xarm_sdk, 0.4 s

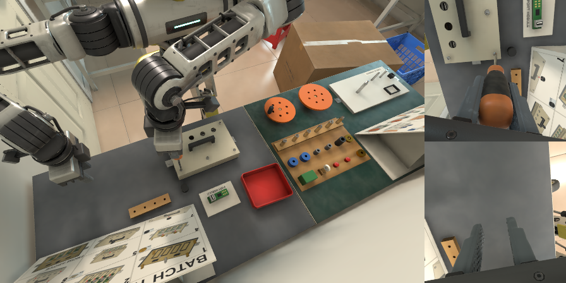R 292 -391 912, 0 0 -100, -100 9 0, 30. L 379 -166 1009, -1 0 -100, 92 -39 0, 29. Base. Camera 606 -212 1451, -40 26 -88, 48 88 5
right.set_servo_cartesian([291.5, -391.3, 912.4, 179.8, 0.2, -95.1])
right.set_gripper_position(231)
left.set_servo_cartesian([378.5, -165.8, 1009.0, -179.8, 0.3, 66.8])
left.set_gripper_position(222)
base.move(0.0, 0.0, 0.0)

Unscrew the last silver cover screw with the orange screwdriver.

right.set_servo_cartesian([291.5, -391.2, 912.2, 179.8, 0.2, -95.1])
left.set_servo_cartesian([377.1, -165.1, 1009.5, -179.8, 0.3, 15.8])
left.set_gripper_position(10)
